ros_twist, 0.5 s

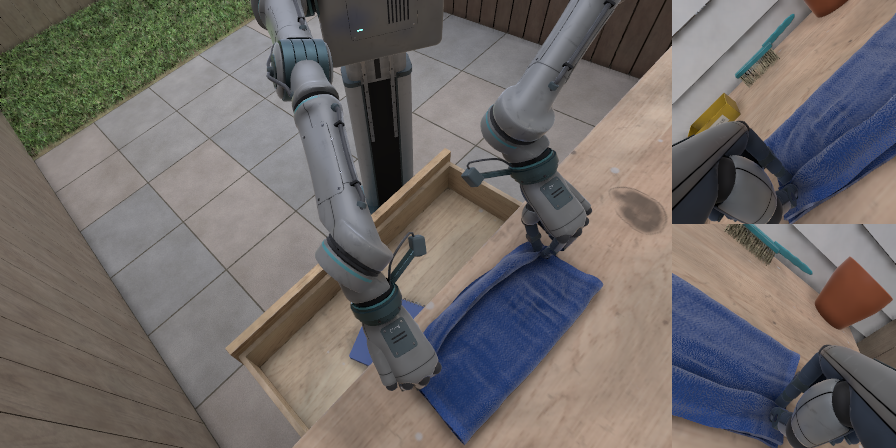R 787 -86 183, 2 -1 -100, 93 37 1, 0, tips 16 45 121, 16 60 122, 7 33 71, -8 29 64, -17 32 56. L 634 154 184, 2 1 -100, -89 -46 -3, 0, tips 16 -44 120, 16 -60 122, 7 -33 70, -8 -29 64, -17 -31 57. Camera 938 -114 799, -57 -8 -82, 12 98 -17

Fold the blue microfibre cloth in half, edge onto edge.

right_twist: {linear: {x: 0.000, y: 0.000, z: 0.000}, angular: {x: 0.00, y: 0.00, z: 0.00}}
right_gripper: {position: 0.020}
right_thumb: {thumb_x: -0.005, thumb_y: -0.079, thumb_z: 0.017}
right_index: {index_x: -0.009, index_y: 0.062, index_z: 0.014}
right_middle: {middle_x: 0.000, middle_y: 0.008, middle_z: 0.031}
right_ring: {ring_x: 0.000, ring_y: 0.003, ring_z: 0.022}
right_little: {little_x: 0.000, little_y: 0.000, little_z: 0.014}
left_twist: {linear: {x: 0.000, y: 0.000, z: 0.000}, angular: {x: 0.00, y: 0.00, z: 0.00}}
left_gripper: {position: 0.023}
left_thumb: {thumb_x: -0.004, thumb_y: 0.077, thumb_z: 0.016}
left_index: {index_x: -0.005, index_y: -0.052, index_z: 0.011}
left_middle: {middle_x: 0.000, middle_y: -0.006, middle_z: 0.028}
left_ring: {ring_x: -0.001, ring_y: -0.004, ring_z: 0.024}
left_little: {little_x: -0.002, little_y: -0.001, little_z: 0.023}
